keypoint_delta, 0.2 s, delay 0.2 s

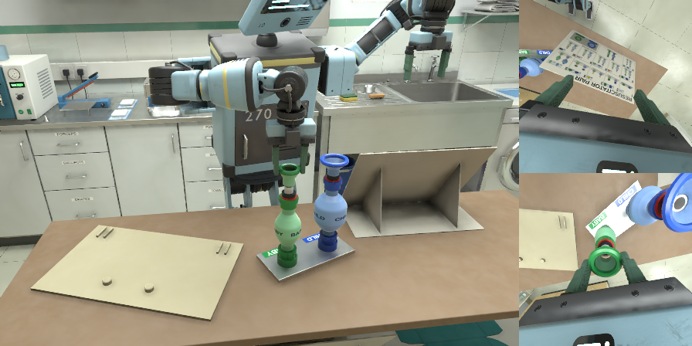R 69 401 855, 0 100 0, 100 0 8, 54. L 489 239 1159, 0 100 0, 95 0 30, 110. Base. Camera 700, 0 43 90, 100 1 0

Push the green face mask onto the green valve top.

R499505499511500502491500500 L500500500 B500500500
